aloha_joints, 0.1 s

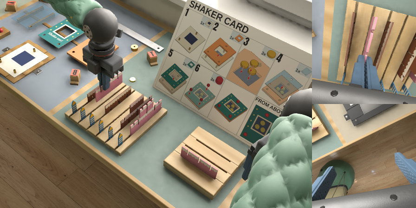R joints -9 116 16 105 116 -88 21, 634 -577 283, 0 0 -100, 0 -100 0, 110. L joints 99 32 -96 116 -84 86 -83, 647 8 84, 0 0 -100, 23 -97 0, 2. Torso joints 465. Camera 223 -719 903, 45 52 -73, 79 -61 5
[1.733, 0.566, -1.668, 2.026, -1.463, 1.499, -1.457, 0.02, -0.162, 2.033, 0.284, 1.841, 2.032, -1.536, 0.368, 1.00, 0.465]

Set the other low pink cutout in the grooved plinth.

[1.769, 0.565, -1.630, 2.015, -1.409, 1.539, -1.464, 0.00, -0.163, 2.033, 0.284, 1.841, 2.032, -1.536, 0.368, 1.00, 0.465]
